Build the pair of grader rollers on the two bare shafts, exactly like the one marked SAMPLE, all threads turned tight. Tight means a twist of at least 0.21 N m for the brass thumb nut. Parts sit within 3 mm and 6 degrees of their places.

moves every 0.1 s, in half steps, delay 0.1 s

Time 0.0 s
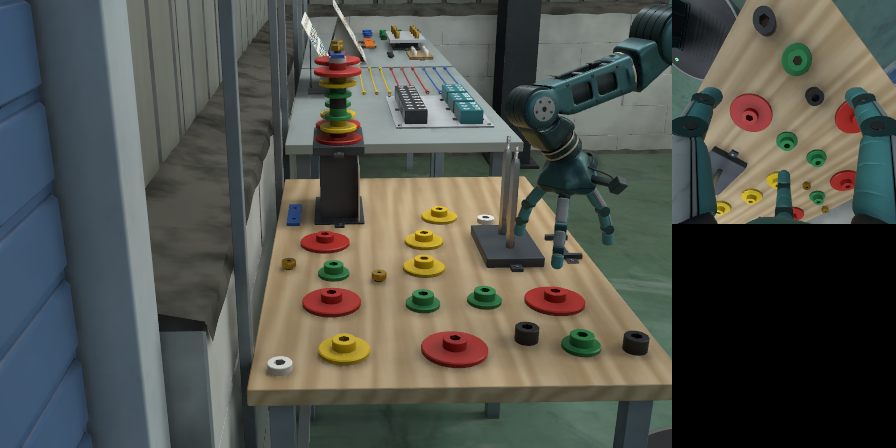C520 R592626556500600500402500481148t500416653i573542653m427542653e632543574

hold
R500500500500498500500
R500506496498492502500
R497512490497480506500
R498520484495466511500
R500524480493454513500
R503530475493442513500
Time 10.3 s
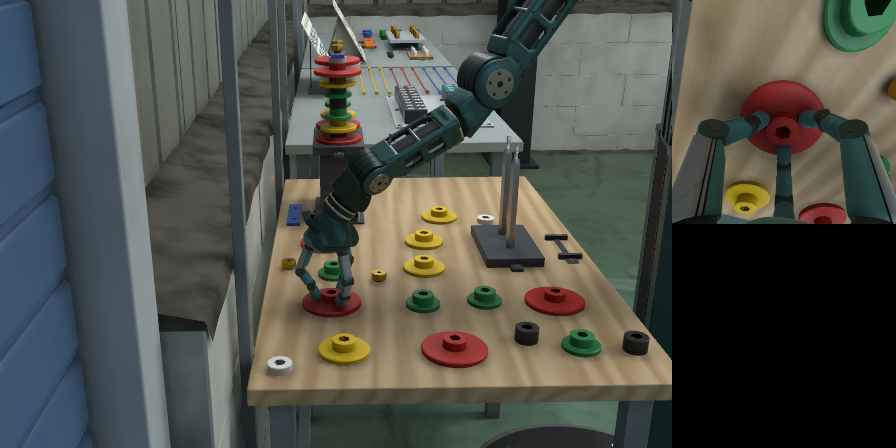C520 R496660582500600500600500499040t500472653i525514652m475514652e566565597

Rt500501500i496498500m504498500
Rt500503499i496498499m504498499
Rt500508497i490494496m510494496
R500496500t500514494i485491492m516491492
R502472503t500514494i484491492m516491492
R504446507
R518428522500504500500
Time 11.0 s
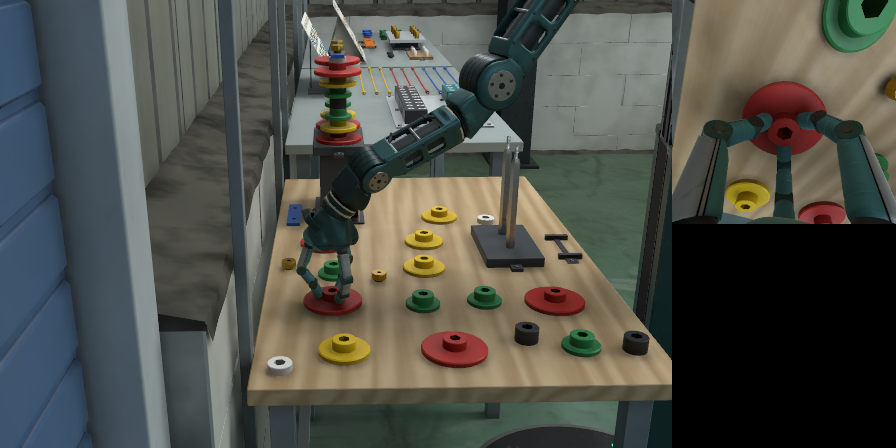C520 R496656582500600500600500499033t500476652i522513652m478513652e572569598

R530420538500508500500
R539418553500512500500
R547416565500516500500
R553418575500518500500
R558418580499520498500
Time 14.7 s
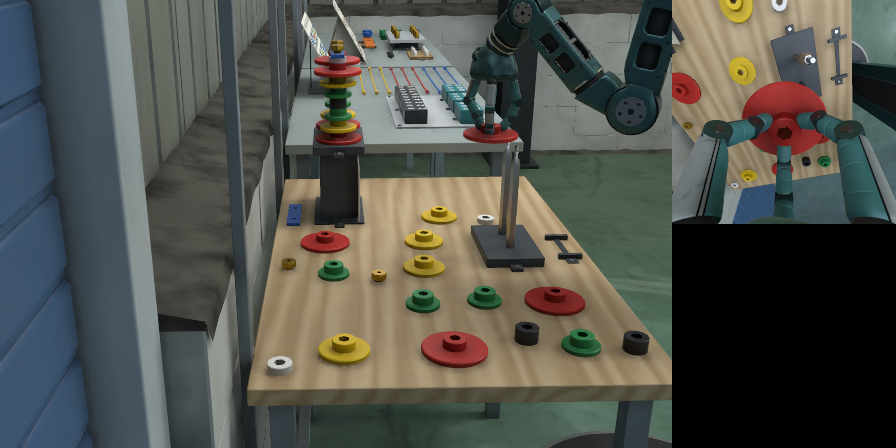C520 R582595640500600500571500429033t500476652i522513652m478513652e642580605

B475500500
hold
hold
hold
hold
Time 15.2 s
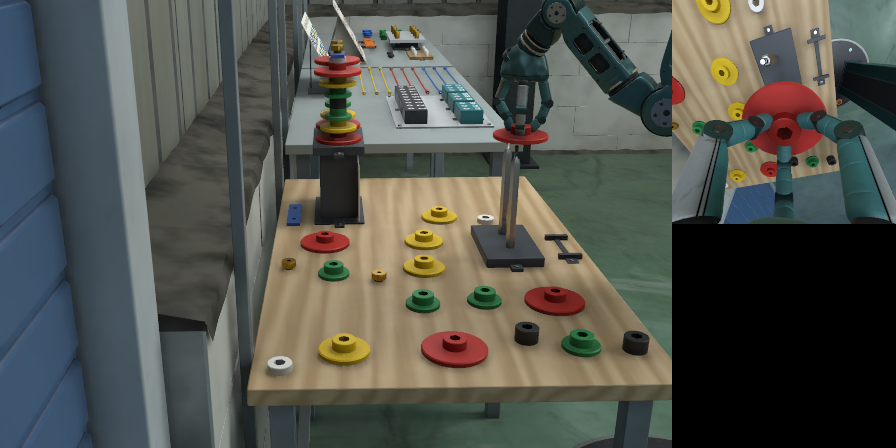C520 R590596638500600500571500429033t500476652i522513652m478513652e648580604

hold
hold
hold
hold
hold
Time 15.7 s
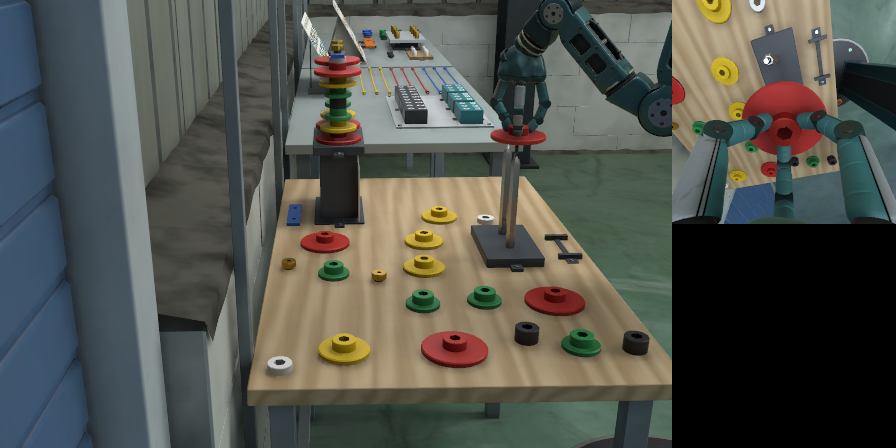C520 R590596638500600500571500429033t500476652i522513652m478513652e648580604

hold
R502504499
R504508500
R503510501
R501512502
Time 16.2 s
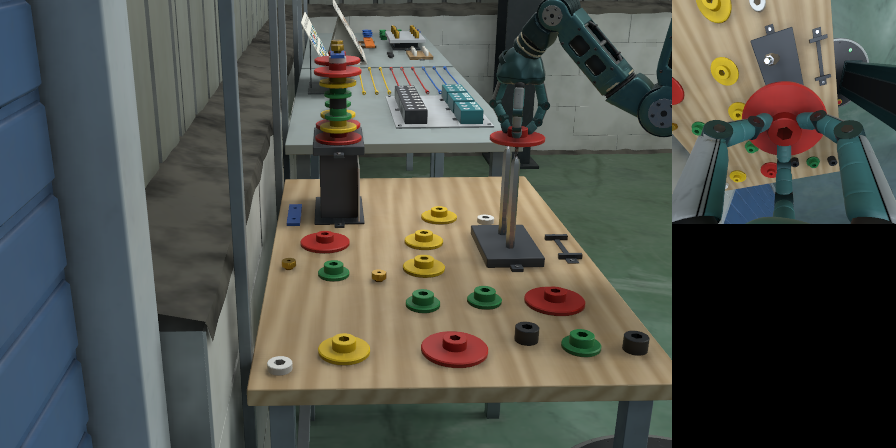C520 R590597638500600499571500429033t500476652i522513652m478513652e649580603

R498512501
R500512500
R502510499
R502510499
R500510500
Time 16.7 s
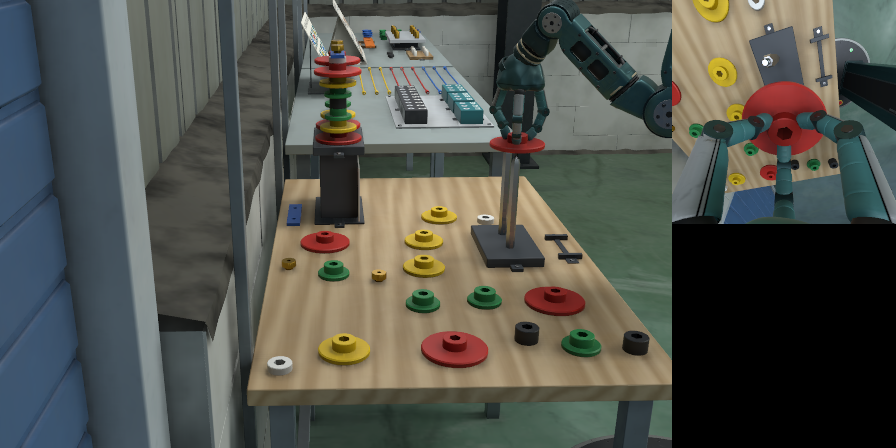C520 R590600638500600499571500429033t500476652i522513652m478513652e651580602

R500510500
R500512500
R500512500
R500510500
R500510500
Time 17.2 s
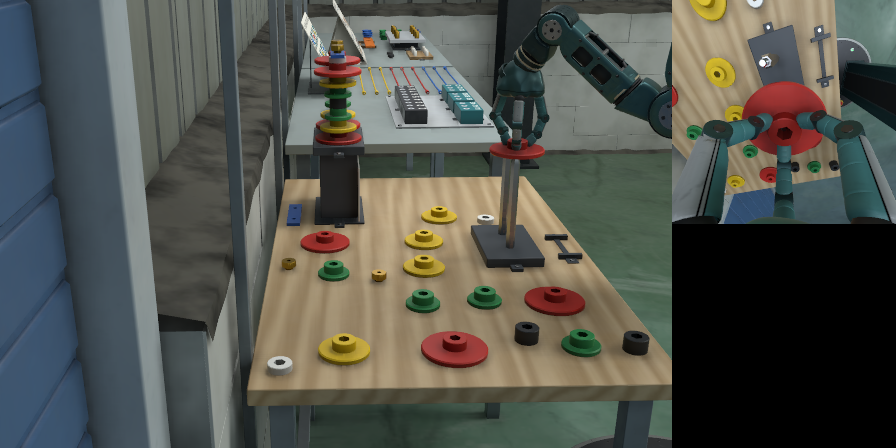C520 R590603638500600499571500429033t500476652i522513652m478513652e653580601

R500510500
R500510500
R500512500
R500512500
R500510500
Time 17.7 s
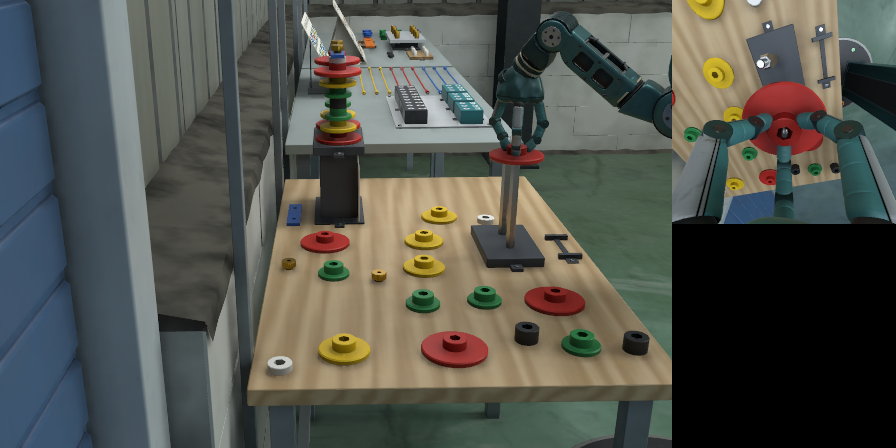C520 R590606638500600499571500429033t500476652i522513652m478513652e654581601

R502510499
R502512499
R500512500t500512495m515490492
R501510502
R501506502
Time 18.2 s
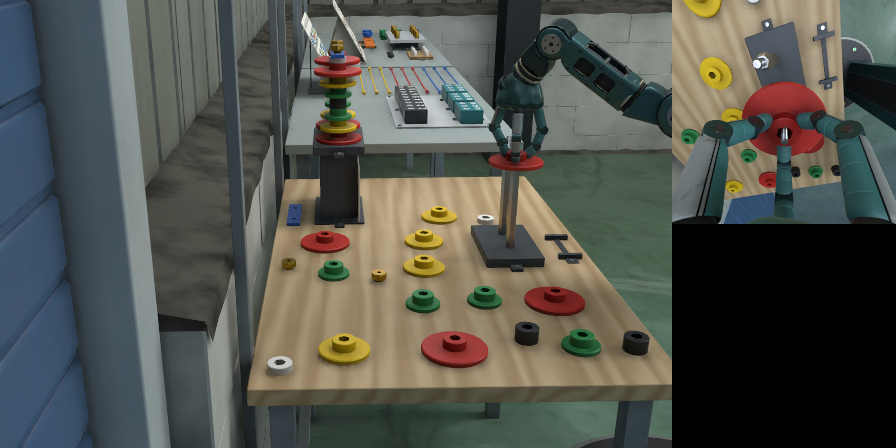C520 R590610638500600499571500429033t500476652i522513652m478513652e656581600

hold
hold
R501504502
R501522502
R501542502
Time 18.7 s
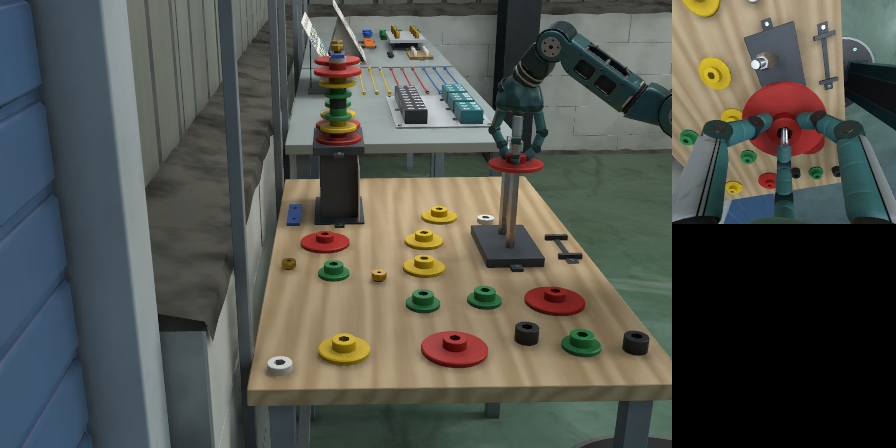C520 R590611638500600499571500429033t500476652i522513652m478513652e657581599

R501560502
R501570502
R501562502
R501548502t500509496i489493495m512492495
R501526502t500503499i496498499m504497499
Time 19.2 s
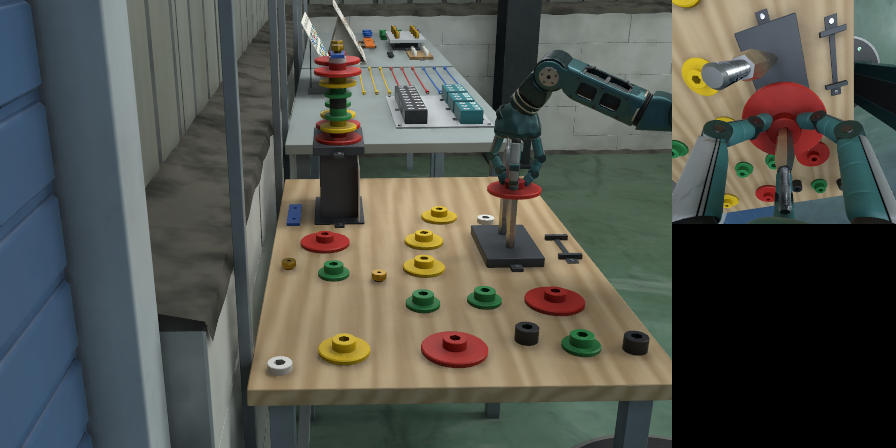C520 R590626638500600499571499429033t500476652i522513652m478513652e661581597

Rt500499500i501500500m499500500
Rt500499500i501501500
Rt500498500i502501500m499501500
R500500500t500498500i502501500m499501500
Rt500495500i504502500m497502499
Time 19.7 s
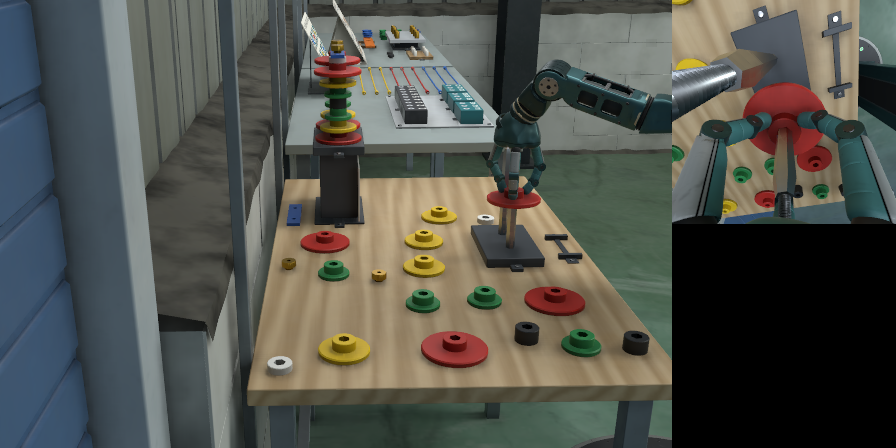C520 R590628638500600500571500429038t500474652i524514652m475514653e661581597

Rt500495500m497502500
Rm498501500
hold
hold
R500500500500502500500
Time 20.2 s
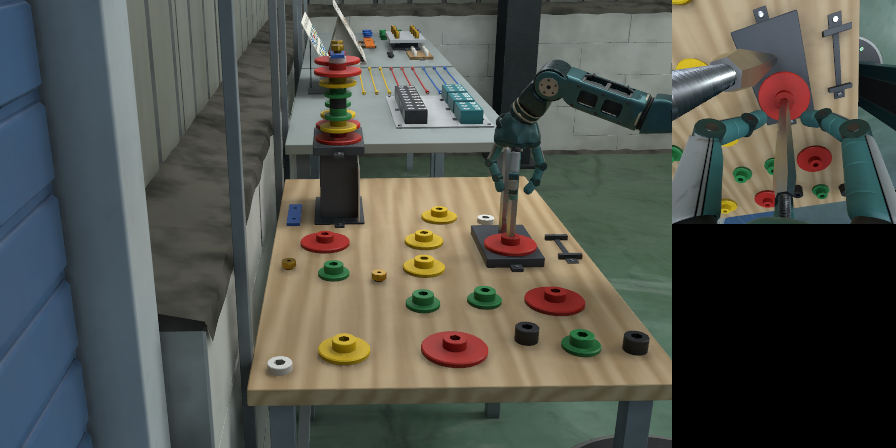C520 R590628638500600500571500429046t500468653i527516652m473516652e661581597

hold
hold
R500470500t500498500i502501500m498501500
R500434500
R498402501
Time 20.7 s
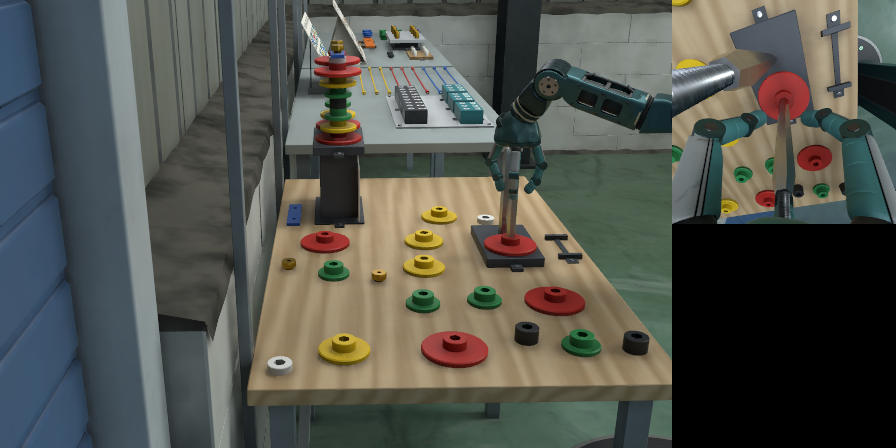C520 R590624638500600500570500429048t500467653i528516652m472516652e660581598

R499388503
R498394508
R494410520499504498500
R484438554499514498500
R474466588499522498500
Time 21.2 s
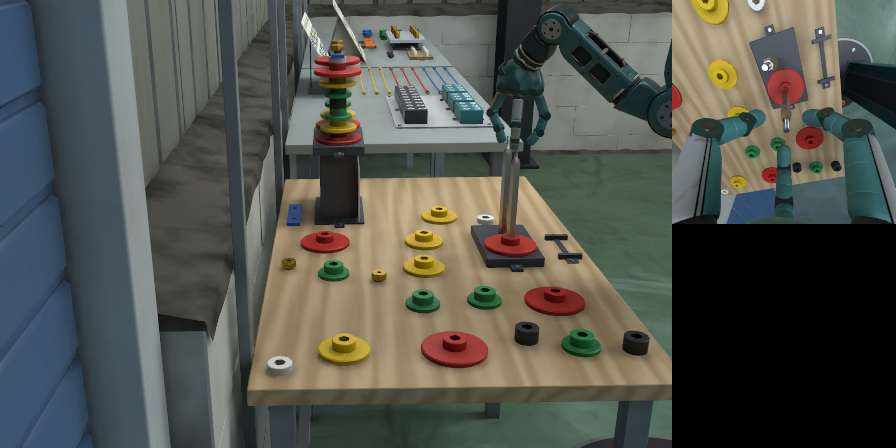C520 R589599641499600500569500427050t500466653i529517652m471517652e647580605

R474500612499526498500
R480528617500528500500
R490558607502526499500
R498582593503522501500
R503600578503518501500
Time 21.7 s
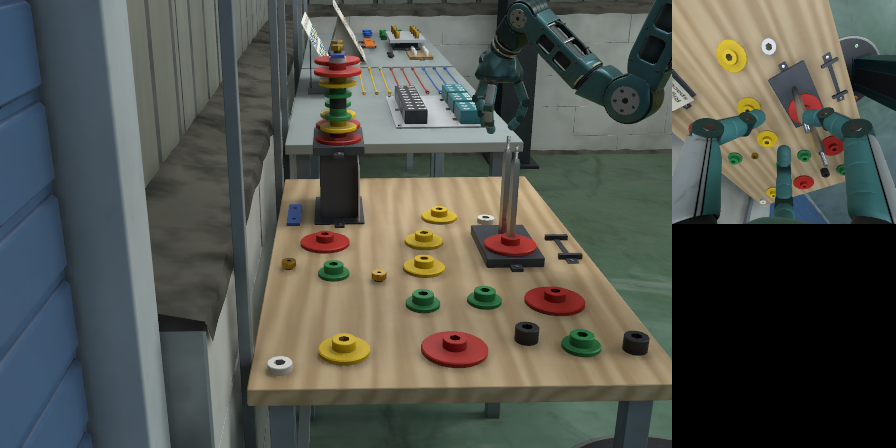C520 R584602667500600498552498414050t500466653i529517652m471517652e638577616

R504610568503516501500
R503616559503514501500
R504616553503512501500
R508618547503510501500
R508616540504510502500
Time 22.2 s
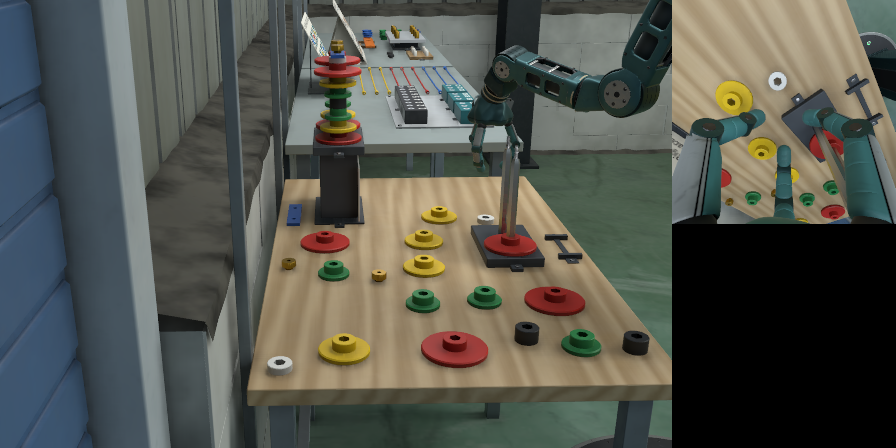C520 R586634686501600498538498408050t500466653i529517652m471517652e636574623

R507598526504508502500
R503570512
R502538503
R502514499
R499502498
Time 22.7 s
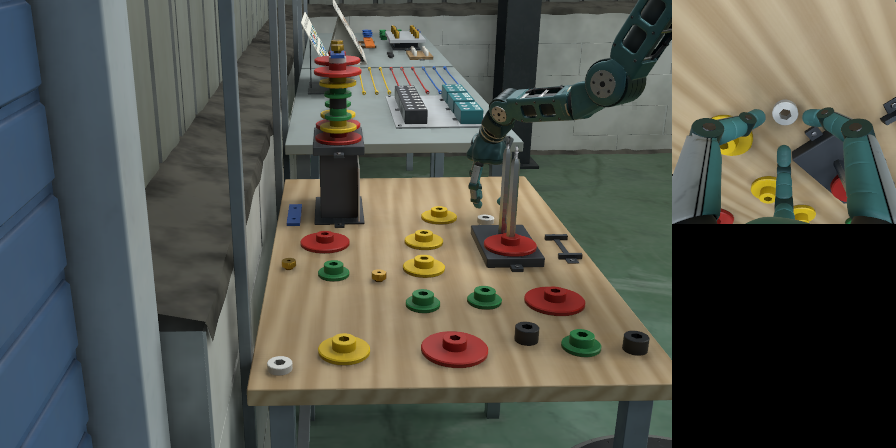C520 R587652691500600500534499406050t500466653i529517652m471517652e633572628

R499500498500500500500
hold
R500502500
R501510497
R502520496t500502500i499499500m502499500
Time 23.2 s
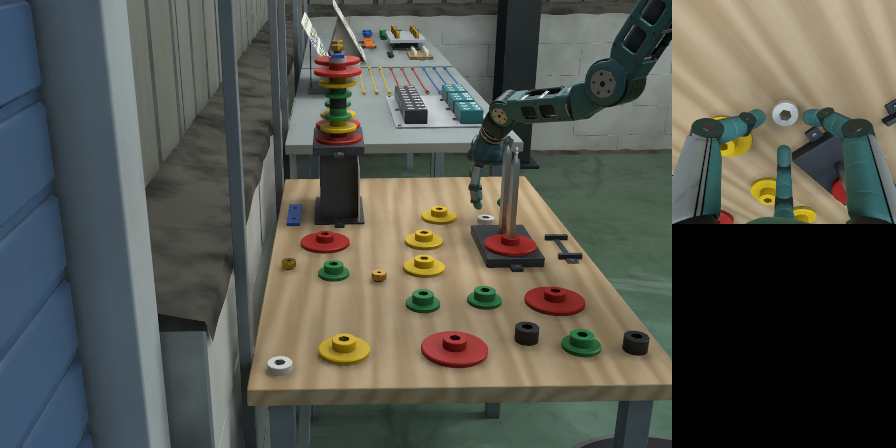C520 R587653691500600500534500406050t500466653i529517652m471517652e633572628

R502530496t500504499i496497499m505497499
R500536500t500502500i498499500m501499500
R500536500t500505500i496498500m504498500
R500530500i497498501m503498501
R500518500t500505500i496498500
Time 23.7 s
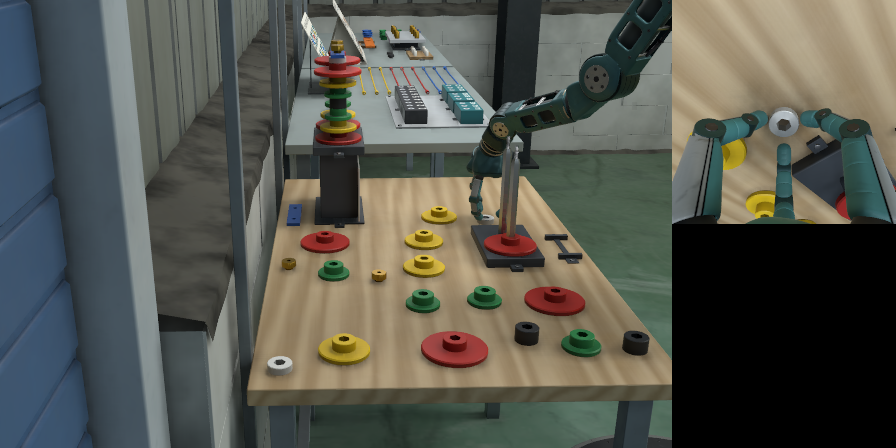C520 R587661691500600499534499406042t500471652i526515652m474515652e629569632

Rt500505500i496498500m504498500
Rt500505500i495497500m505497500
R502500499t500501500i499499500m502499500
Rt500505498i493496497m508496497
Rt500510495i487492493m514492493
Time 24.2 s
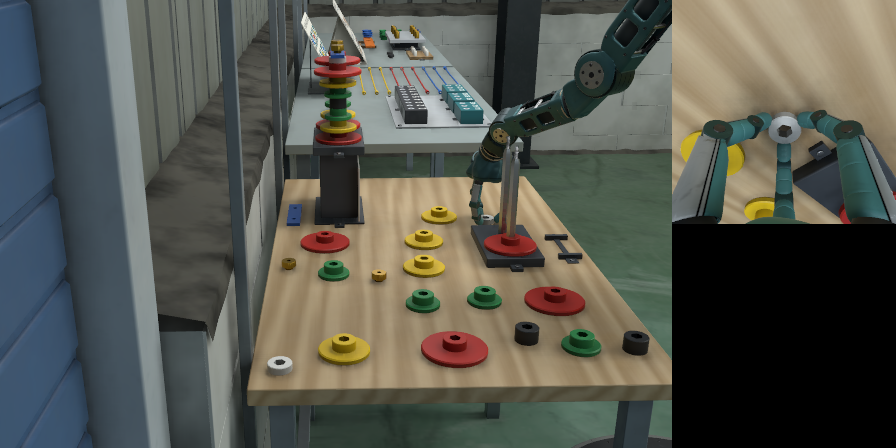C520 R587662691500600500534500406035t500475653i523513653m477513653e629568633

R500502500t500513494i483490491m517490491
R500496500500502500500
R500470500
R499440498500504500500i484491493
R500410496500508500500
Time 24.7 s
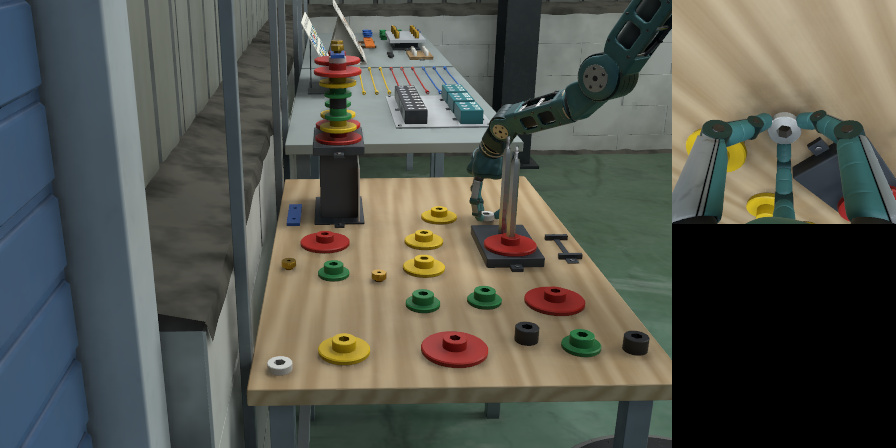C520 R587656691500600500532500405033t500476652i522513652m478513652e632571629

R501390490500510500500
R501380483500510500500
R503378477499510498500
R503378470497510499500
R502382461497508499500
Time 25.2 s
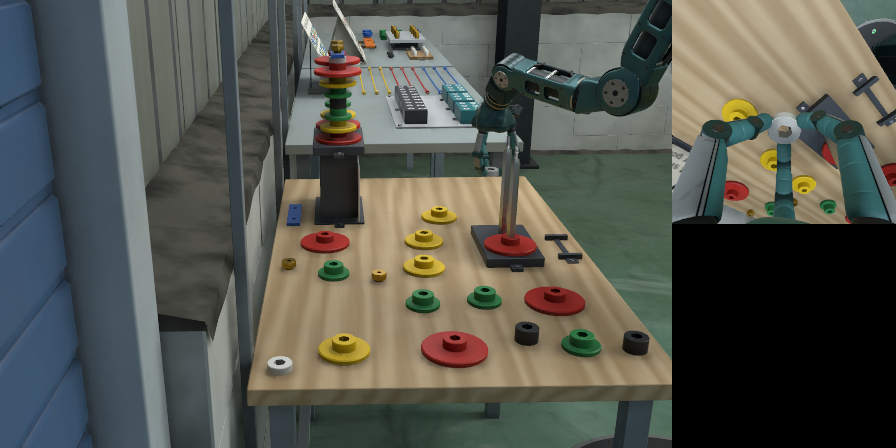C520 R588625686499600500523500403033t500476652i522513652m478512652e637575621

R503388447499506498500
R506396433
R507414416
R507432404497496499500
R507460411497494499500
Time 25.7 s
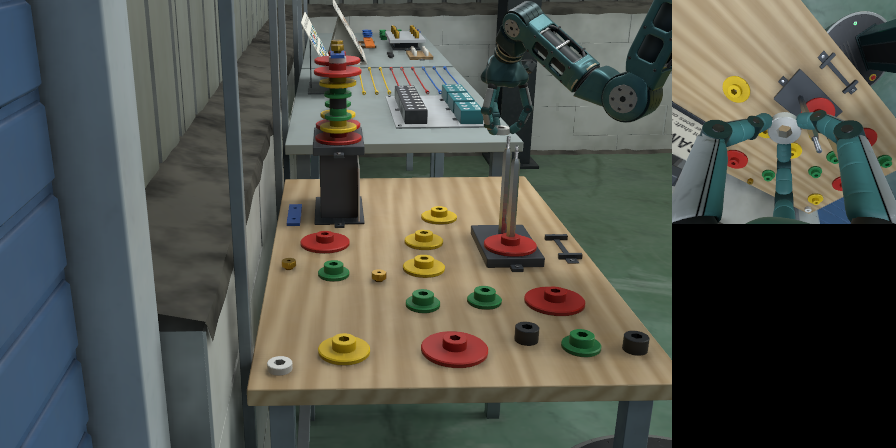C520 R589600667499600501522501402033t500476652i522513652m478512652e638577614

R505482431497494499500
R504496460
hold
R498500501499500498500
R499500503
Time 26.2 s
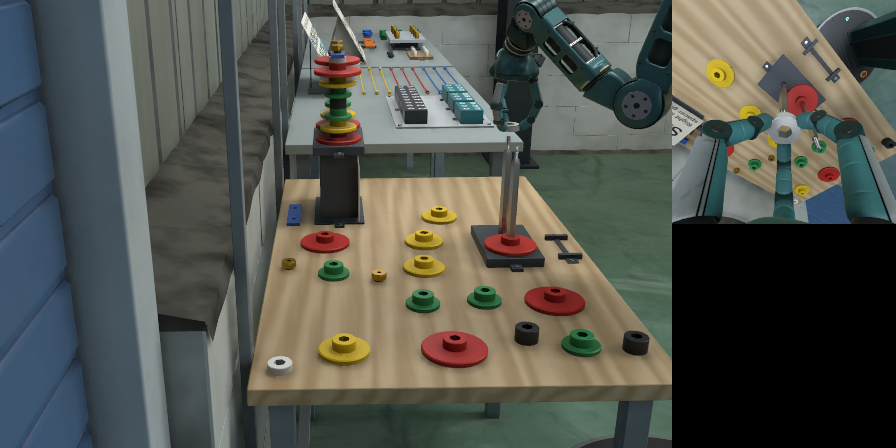C520 R590598657499600500524500403033t500476652i522513652m478512652e640578611

R500502500
R501514502
R499526503500498500500
R499534503
R501534502
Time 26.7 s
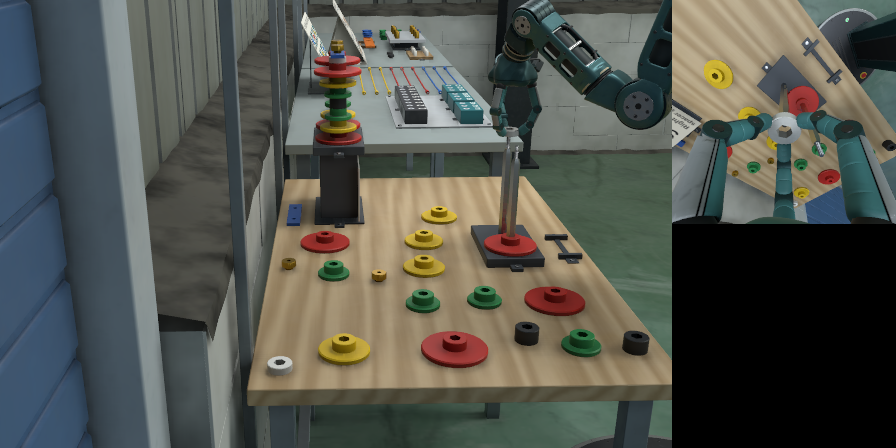C520 R590603658500600500525500403033t500476652i522513652m478512652e642578610

R500536500
R500534500
R500536500
R502538499
R500556500
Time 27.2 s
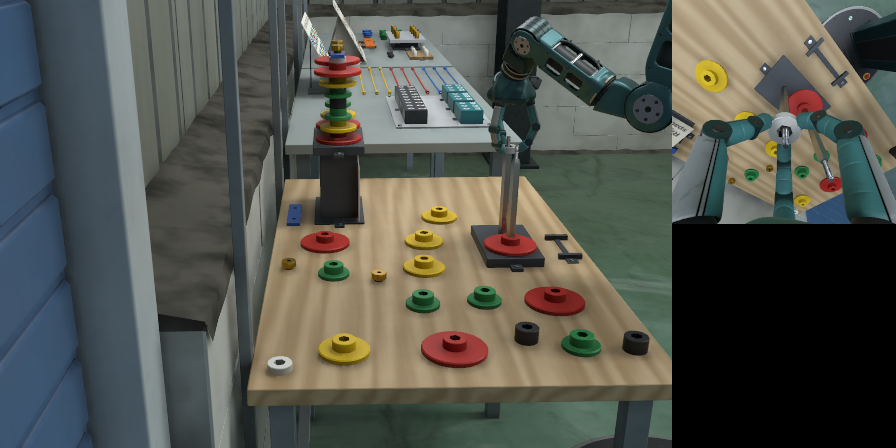C520 R590612657500600499525499403033t500476652i522513652m478513652e645579607

R501574502
R501576502
R501562502t500510496i487492494m513492494
R501536502t500504499i495497498m505497498
Rt500499500i501500500m499500500
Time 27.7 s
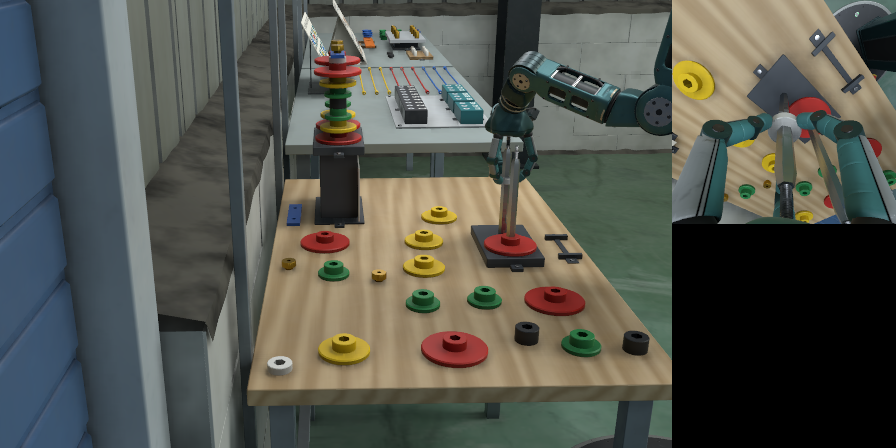C520 R590629657500600499525499403033t500476652i522513652m478513652e649580605

R500502500t500499500
Rt500498500i501501500m499501500
Rt500498500i502501500m499501500
Rt500496500i504502500m496502500
Rt500496500
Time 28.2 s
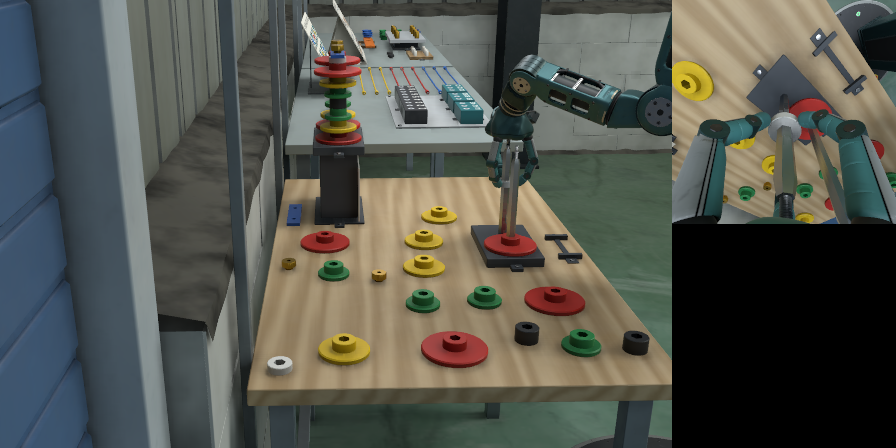C520 R590629657500600500525500403039t500473652i524514652m475514653e649580605

hold
Rt500498500
hold
hold
hold
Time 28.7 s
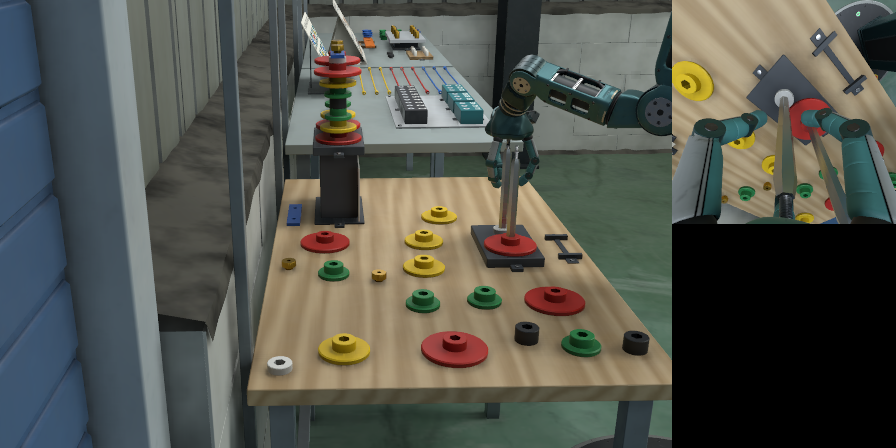C520 R590629657500600500525500403046t500469652i527516652m473516653e649580605

hold
R501468502t500498500i502501500m498501500
R501432502
R498398501t500498500
R499384498
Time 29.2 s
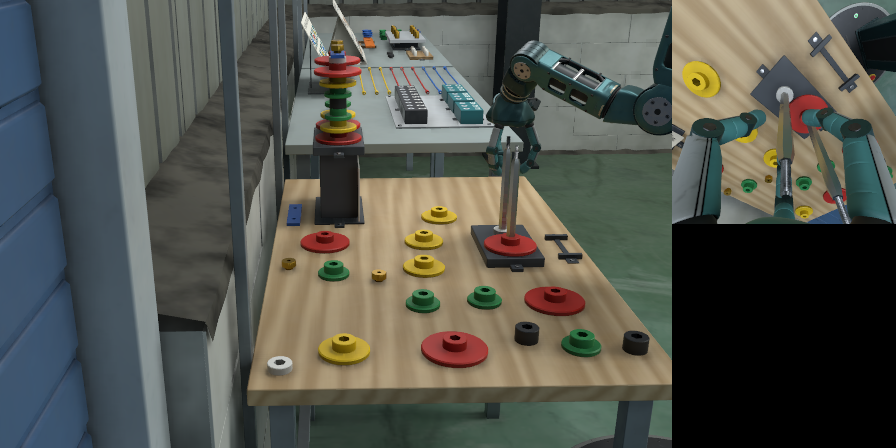C520 R590616658499600500525500403050t500467652i529517653m471517653e647580606

R497390490499498498500
R490410476499492498500
R478442441499478498500
R471470406499466498500
R473500383499460498500
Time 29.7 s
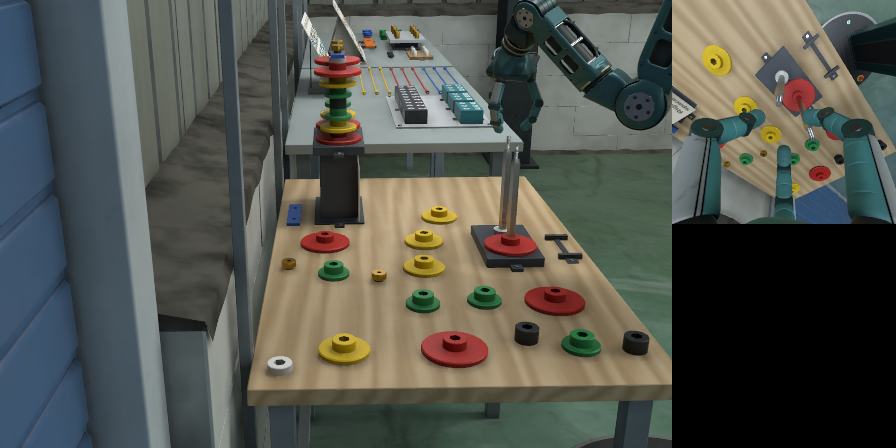C520 R586596646500600500539500408051t500466652i529517653m471517653e640578607

R480526374498458501500
R489550378498458501500
R499564386498460501500
R509576392498460501500
R516582396498460501500
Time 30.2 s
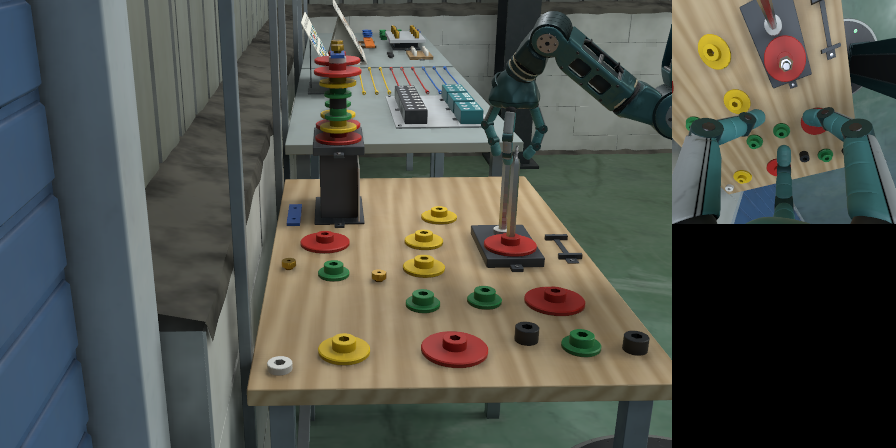C520 R584606618500600501567500426051t500466652i529517653m471517653e651580600

R524588401497462499500
R529592405497462499500
R536594410497462502500
R542594416497462502500
R545598424498464501500
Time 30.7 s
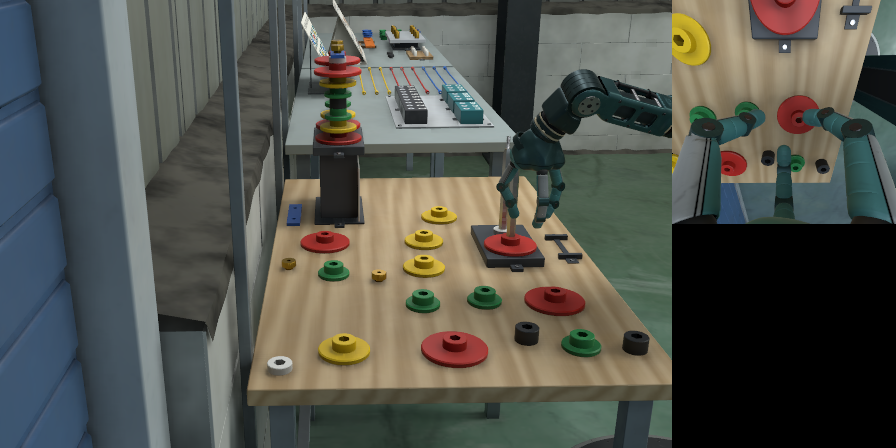C520 R592632591500600501590500457051t500466652i529517653m471517653e671580603

R545602435498466501500
R534590456496476500500
R520568476496486500500
R510540489
hold
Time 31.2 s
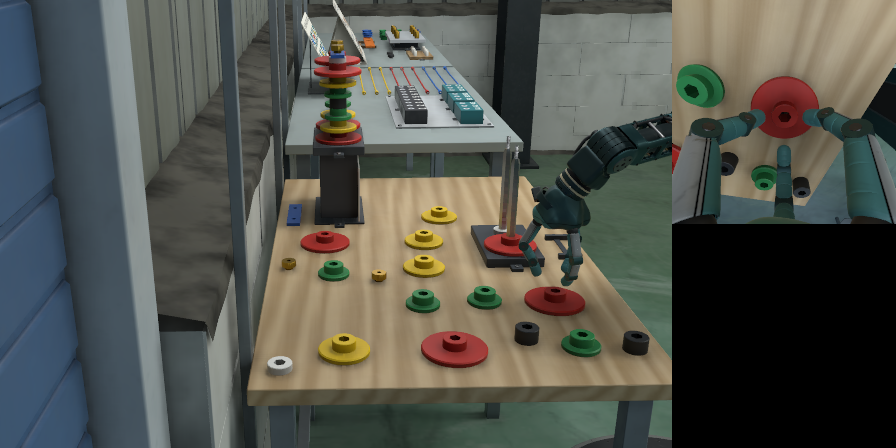C520 R599651581500600500597500475051t500466652i529517653m471517653e673579607

R500502500500500500500
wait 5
R499500498
hold
hold
hold
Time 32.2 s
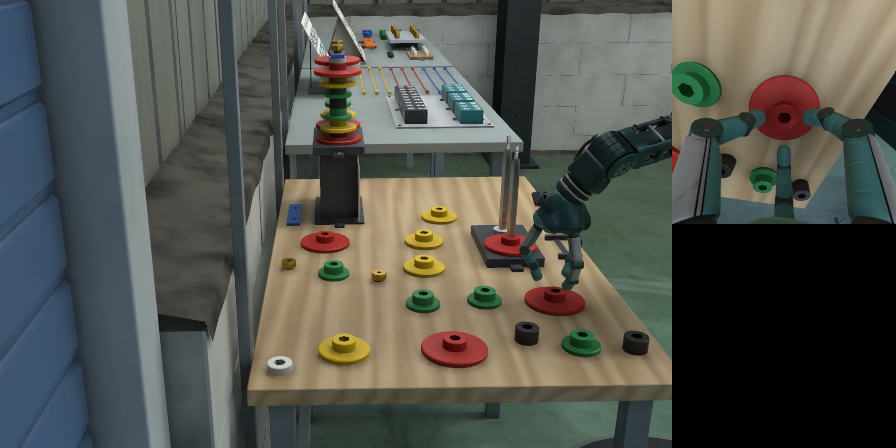C520 R599652580500600500597500475051t500466652i529517653m471517653e673579607

R502510499
R502520499t500502500i498499500m502499500
R500524500t500503500i496497499m505497499
R500526500t500502500i498499500m502499500
R500526500t500504500i496498500m505497500
